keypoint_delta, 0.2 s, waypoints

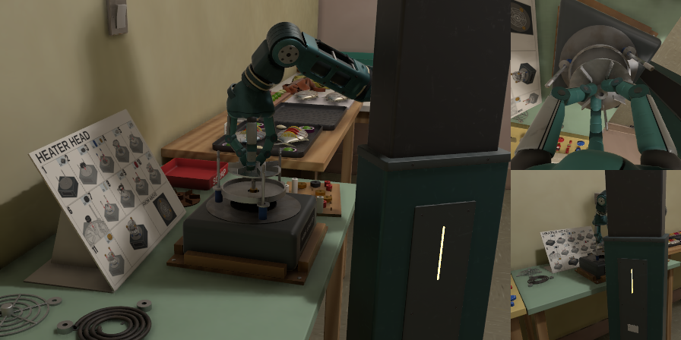R -7 333 1120, 0 100 0, 89 0 -45, 12, tips 0 -7 151, 16 9 151, -16 9 151. Base. Camera 517, 0 30 95, 100 -1 0

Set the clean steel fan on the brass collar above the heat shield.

R499509500511499496489499506t500504498i489491494m511491494 B500500500
